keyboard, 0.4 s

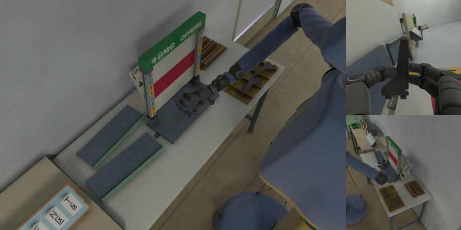R 47 1263 930, -81 28 -52, -36 -93 6, 24, tips 0 -26 160, 15 19 160, -15 22 160. Base. Camera 1399, -1 81 58, 100 1 0

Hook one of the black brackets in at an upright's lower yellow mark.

> a59 r20 s62 k1 q7 j14 x15
